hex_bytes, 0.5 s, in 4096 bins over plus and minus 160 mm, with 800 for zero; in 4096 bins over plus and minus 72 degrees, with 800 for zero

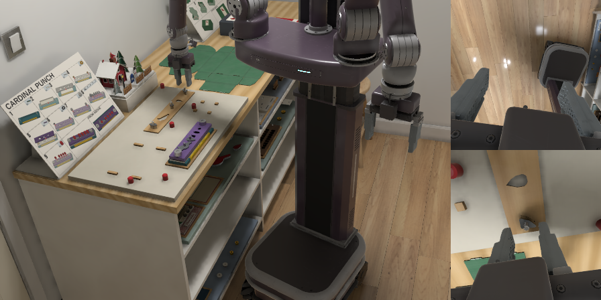R -239 970 1924, 0 100 0, -93 0 37, 34. L 334 707 1038, 0 100 0, -80 0 60, 94. Base. Camera 1048, -4 56 83, 100 7 0

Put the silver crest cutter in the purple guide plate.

80880485480080280DC83800800800800800800000800800800
